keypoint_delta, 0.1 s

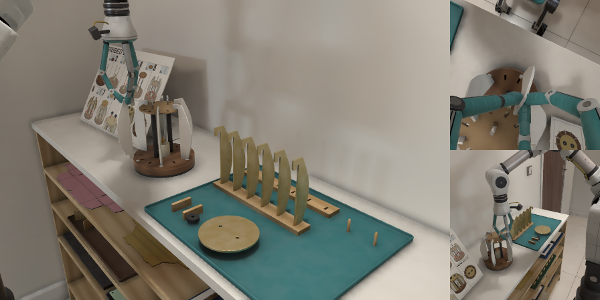R -254 273 982, 1 100 -2, -56 2 83, 1, tips 0 -9 199, 5 3 199, -5 2 199. Base. Camera 478, 0 39 92, 100 1 0

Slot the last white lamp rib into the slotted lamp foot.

R501508499502499499498499507t500513495i491489495m509489495 B500500500
